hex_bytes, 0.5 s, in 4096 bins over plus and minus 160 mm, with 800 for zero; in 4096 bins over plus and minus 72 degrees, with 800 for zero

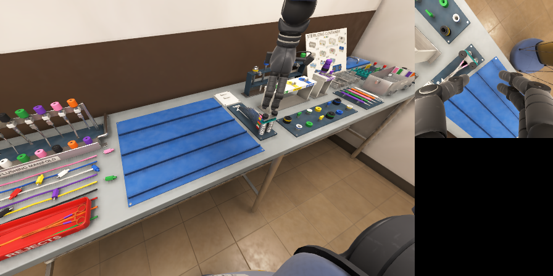R 229 321 535, 0 100 1, -29 1 -96, 60, tips 0 -42 177, 15 41 178, -15 40 178. Base. Head -14 44. Camera 537, 0 70 71, 100 0 0

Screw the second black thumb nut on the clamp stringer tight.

792A746F08008078C99B0800800800800800800800800800800800800800800
